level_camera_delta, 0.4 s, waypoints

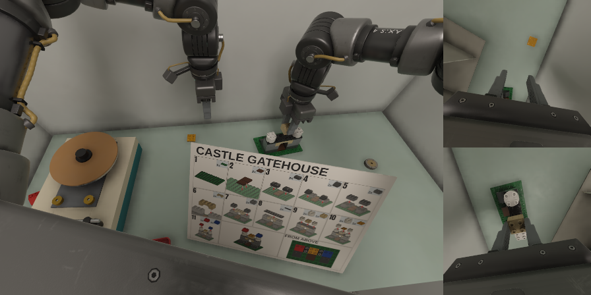R 215 500 429, 0 100 0, 23 -1 -97, 30. L -44 432 440, 0 100 0, -11 0 99, 42. Base. Camera 626, 0 82 57, 100 0 0

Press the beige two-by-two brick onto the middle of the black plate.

R500505501500501501470 L501500499 B500500500
